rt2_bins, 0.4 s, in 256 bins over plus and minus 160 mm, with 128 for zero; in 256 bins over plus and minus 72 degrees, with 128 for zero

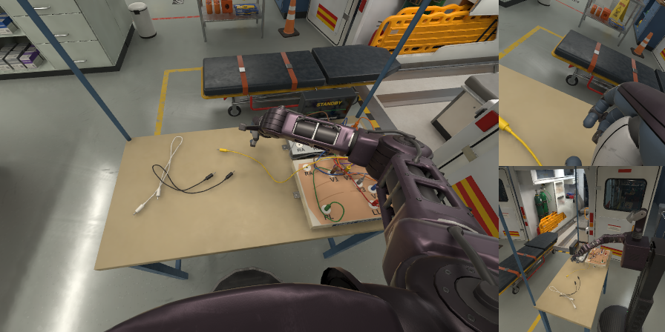R 573 -82 965, 3 29 -96, 99 -14 -1, 21, tips 14 16 90, 14 62 91, 5 37 63, -8 34 56, -18 33 50. Base. Head -8 57. Camera 121 -12 1495, 54 -7 -84, -14 -99 0

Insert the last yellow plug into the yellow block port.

0 147 173 78 151 124 133 190 128 128 128 128 128 128 128 128 128 128 128 128 128 128 128 128 128 128 128 128
